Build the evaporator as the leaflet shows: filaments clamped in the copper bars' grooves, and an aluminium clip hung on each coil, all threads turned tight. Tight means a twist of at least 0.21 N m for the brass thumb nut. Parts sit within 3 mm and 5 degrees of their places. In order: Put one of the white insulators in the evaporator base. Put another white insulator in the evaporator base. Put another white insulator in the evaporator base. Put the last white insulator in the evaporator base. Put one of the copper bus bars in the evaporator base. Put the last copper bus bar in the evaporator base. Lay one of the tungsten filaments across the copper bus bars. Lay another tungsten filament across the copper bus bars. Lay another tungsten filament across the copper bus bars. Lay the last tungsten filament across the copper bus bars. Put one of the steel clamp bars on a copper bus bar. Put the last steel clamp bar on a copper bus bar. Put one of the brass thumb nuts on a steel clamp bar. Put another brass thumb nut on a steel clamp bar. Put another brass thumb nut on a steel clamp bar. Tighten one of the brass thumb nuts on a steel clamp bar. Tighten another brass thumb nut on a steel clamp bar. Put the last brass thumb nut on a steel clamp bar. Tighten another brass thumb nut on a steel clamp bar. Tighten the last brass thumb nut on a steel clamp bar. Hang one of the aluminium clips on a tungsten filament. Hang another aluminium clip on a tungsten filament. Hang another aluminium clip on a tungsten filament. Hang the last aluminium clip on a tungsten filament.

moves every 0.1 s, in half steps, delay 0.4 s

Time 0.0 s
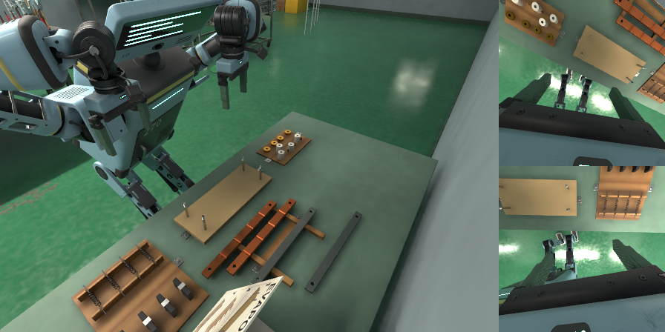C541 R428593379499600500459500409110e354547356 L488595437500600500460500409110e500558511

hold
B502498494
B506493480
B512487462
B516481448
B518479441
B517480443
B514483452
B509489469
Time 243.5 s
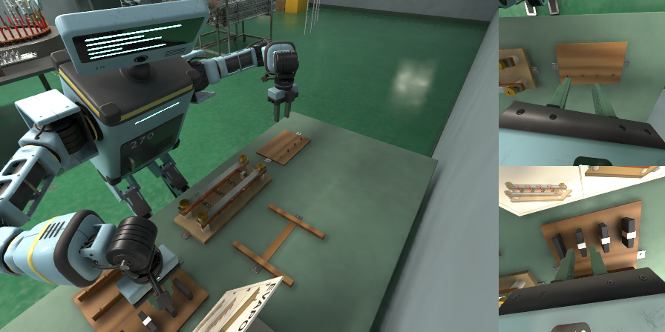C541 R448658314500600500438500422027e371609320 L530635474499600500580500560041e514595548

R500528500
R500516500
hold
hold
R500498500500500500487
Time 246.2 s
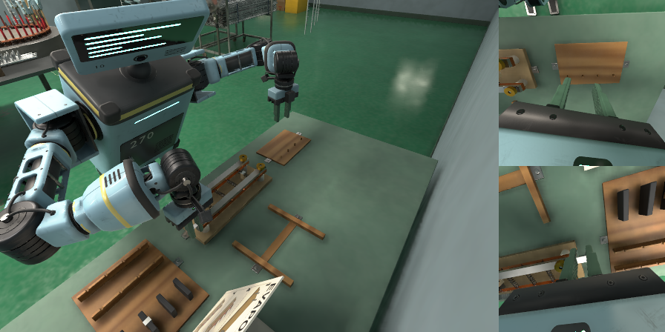C541 R464649358500600500438500422016e396607325 L530635474499600500580500560041e514595548

R537500601
R537500601
R537502601
R536506591
R529512576
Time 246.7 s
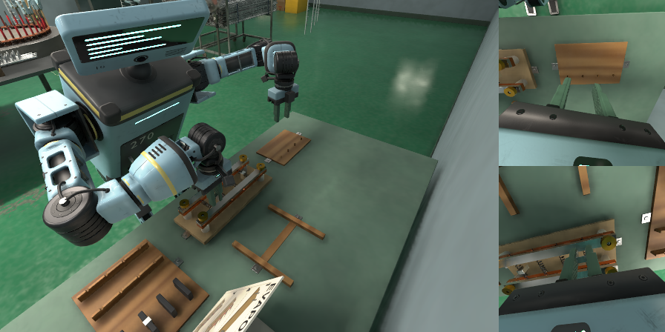C541 R475649385499600501438500422016e416606336 L530635474499600500580500560041e514595548

R520526551
R510536529
R504526511
R500510502
hold
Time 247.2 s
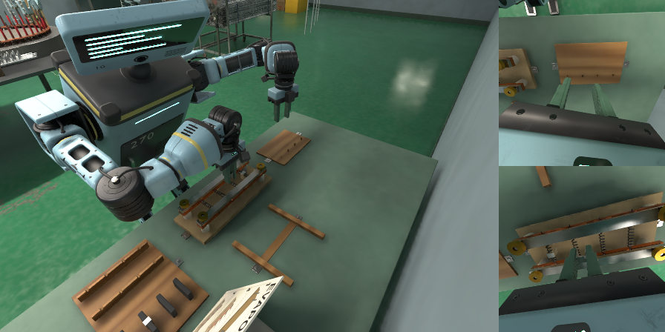C541 R483652407499600501438500422016e431608351 L530635474499600500580500560041e514595548

R500502500
hold
R500500500
hold
hold
R496508503
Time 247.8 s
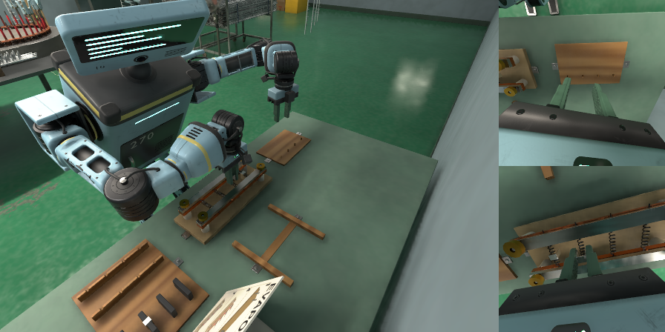C541 R483656409500600501438501422016e432610352 L530635474499600500580500560041e514595548

R493518505500500502500
R495524505
R498524502
R500526500
R500526500e495506497
R500516500
R500506500
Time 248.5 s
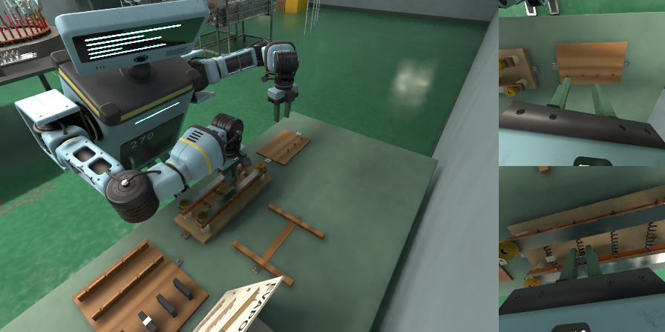C541 R482660410499600501438500422016e432613352 L530635474499600500580500560041e514595548

R500502500
hold
hold
hold
hold
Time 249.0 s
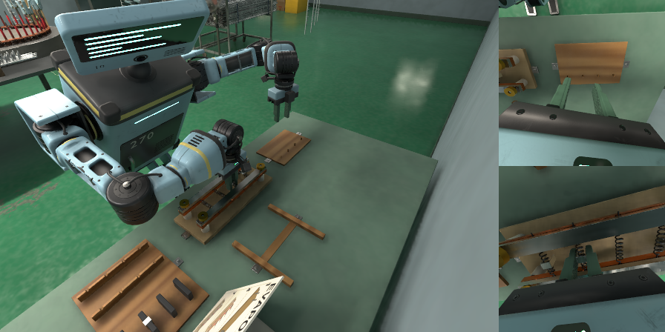C541 R482664410499600501438500422016e431614352 L530635474499600500580500560041e514595548

hold
R500500500502500498500
hold
hold
R500500500502500500500
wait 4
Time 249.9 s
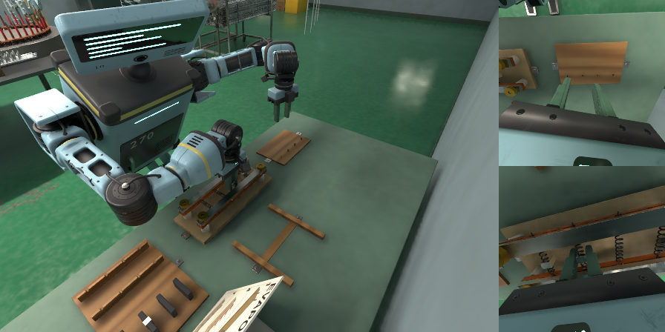C541 R482664410500600502438502422016e431614351 L530635474499600500580500560041e514595548

hold
hold
R500500500500500500514
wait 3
R500490500
R500470500
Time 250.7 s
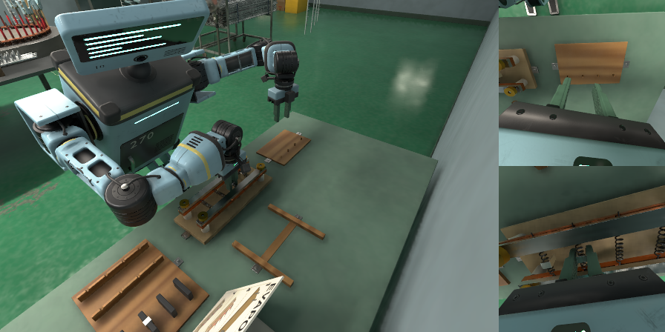C541 R482664410500600503438502422031e431614351 L530635474499600500580500560041e514595548

R499444494
R493422483
R484428456
R469462424
R459492402
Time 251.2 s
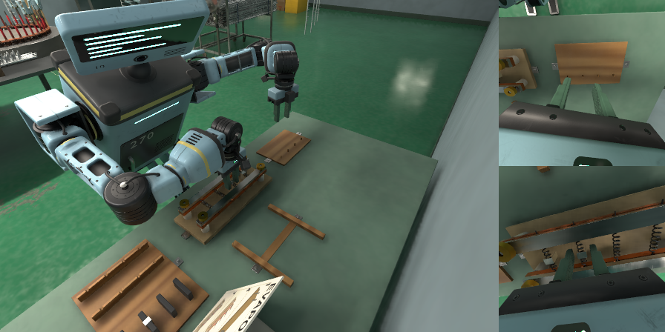C541 R482658409500600503438502422030e431611351 L530635474499600500580500560041e514595548

R458502396e425498435
R458502396498500500500
R458500396
R458502396498500502500
R458502398
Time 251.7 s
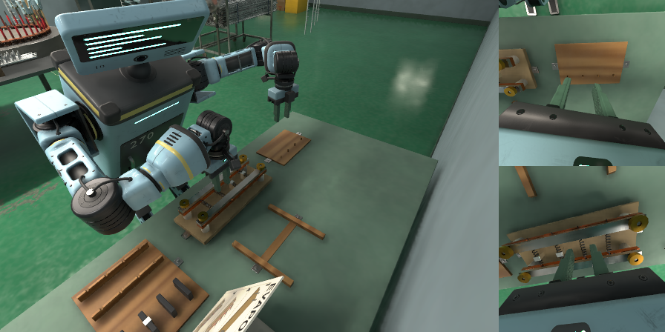C541 R474648389500600503438502422030e417607337 L530635473499600500580500560041e514595548

R458502396
R458500396e421494470
R458500396e424492476
R458500398e427494481
R458500398e432498486
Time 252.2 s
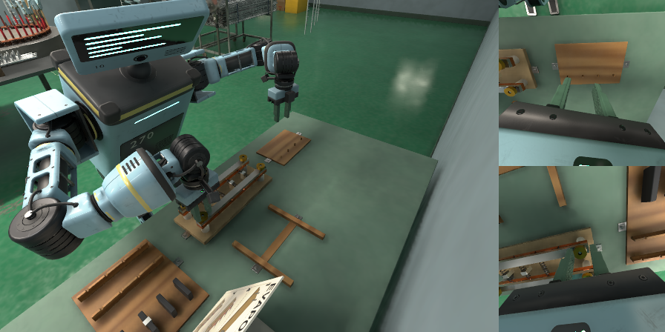C541 R464649364500600502438501422030e400608327 L530635474499600500580500560041e514595548

R458500396e441498491
R458502396498500500497e448498494
R458502396498500500497e450494495
R460508398e459496498
R461518402e465498498
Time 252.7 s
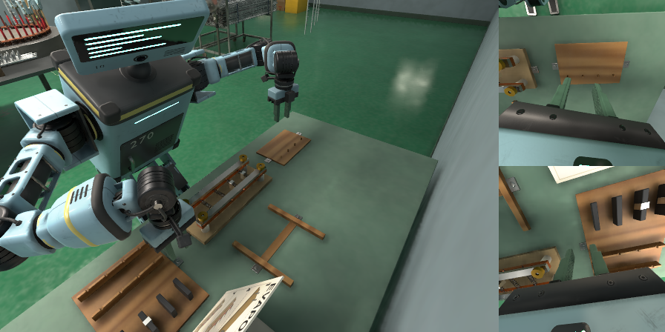C541 R453649336500600502438501422030e380607321 L530635474499600500580500560041e514595548

R469530422
R481540453
R492536479
R497522494
hold
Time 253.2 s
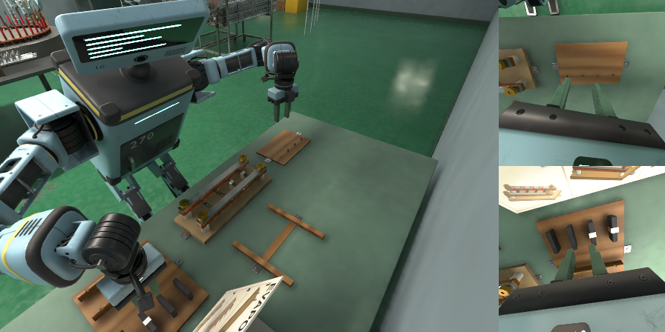C541 R441653307499600501438501422027e366606320 L530635474499600500580500560041e514595548

hold
R502500500
hold
hold
hold
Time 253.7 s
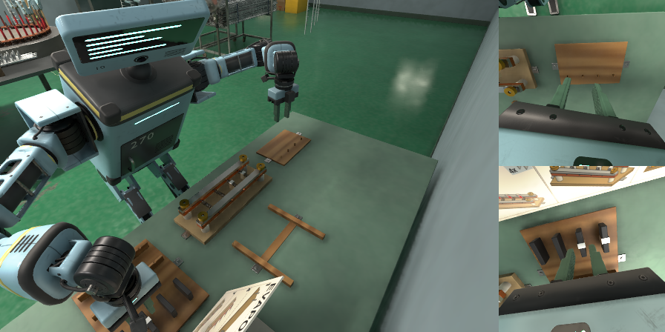C541 R440658304499600501438500422027e365608320 L530635474499600500580500560041e514595548

R500518500
R500536500
R500546500
R500544500
R500536500
R500528502
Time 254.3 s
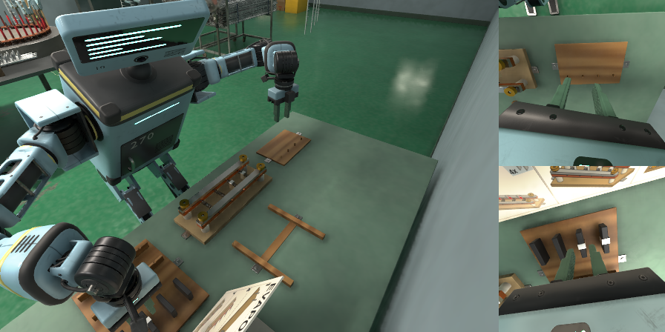C541 R440660304499600501438500422027e365610320 L530635474499600500580500560041e514595548

R500514502
R500504500
hold
R500500500500500500487
hold
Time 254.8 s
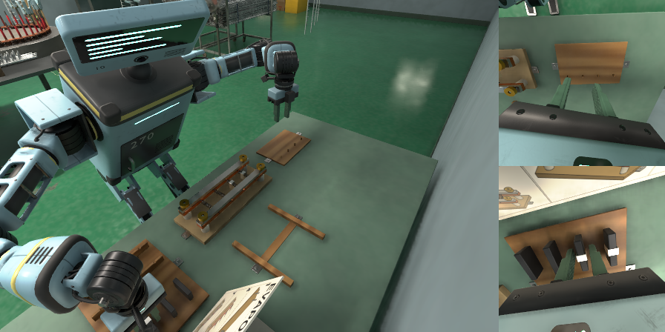C541 R440670304499600501438500422027e365613320 L530635474499600500580500560041e514595548

hold
hold
hold
hold
R500484500
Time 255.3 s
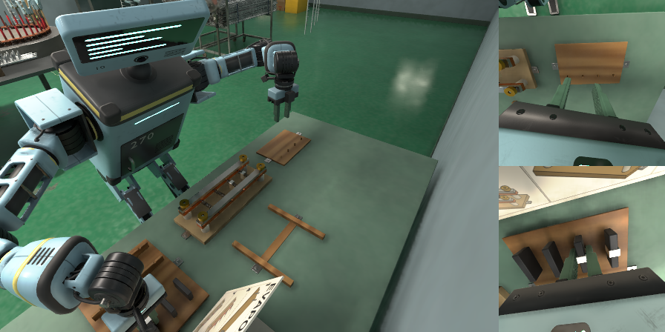C541 R440670304499600501438500422016e365613320 L530635474499600500580500560041e514595548

R500464500
R500440500
R503426506
R509424527e514470497
R520430553e520472498
R529456576e526484499
R534486591500500502500e531494500
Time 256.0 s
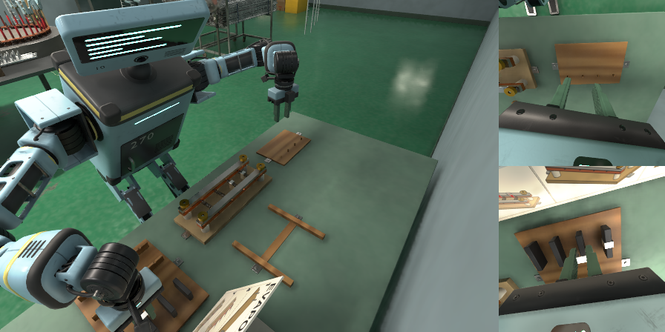C541 R440659304500600501438500422016e365609320 L530635474499600500580500560041e514595548

R535500601e541504502
R537500601e545506504
R537502599e548506505
R537500601e554504508
R537500601e563504512
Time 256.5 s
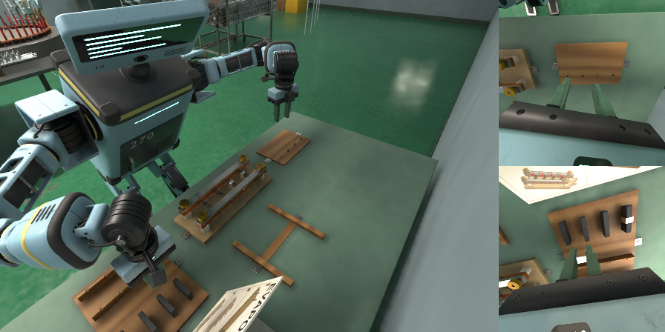C541 R447649322499600500438500422016e370605320 L530635474499600500580500560041e514595548

R537502601e564504514
R537502599
R537502601
R538502603
R537502601
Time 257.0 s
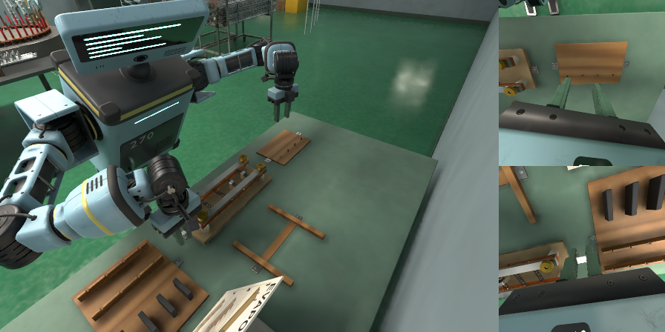C541 R458649352499600501438500422016e388607323 L530635474499600500580500560041e514595548

R537502599e577492540
R535502599e573472543
R533504589e565476543
R528512574e555494541
R518528550e536512530
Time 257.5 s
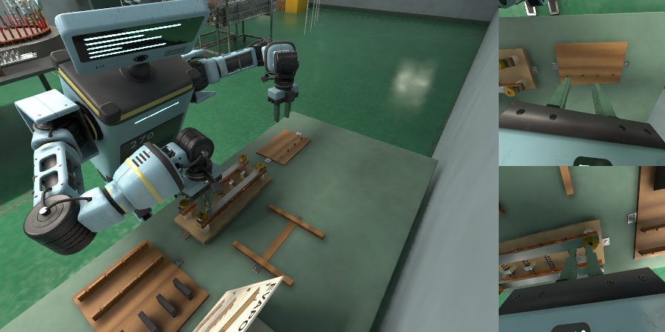C541 R468649380499600501438500422016e409607332 L530635474499600500580500560041e514595548

R509534527e515518513
R504526509
hold
R500502500
R500500500
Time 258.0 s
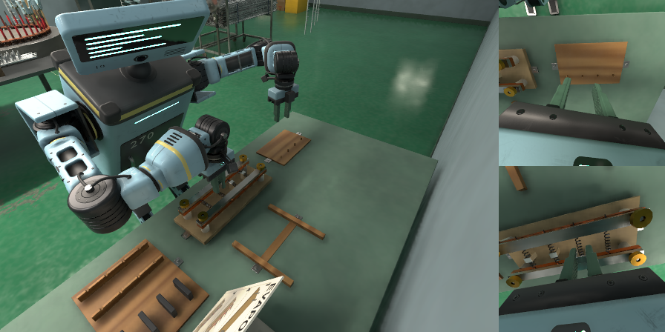C541 R474653396499600501438500422016e421605340 L530635474499600500580500560041e514595548

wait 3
R496508503
R493518505
R495524505
R498524502
R500526500
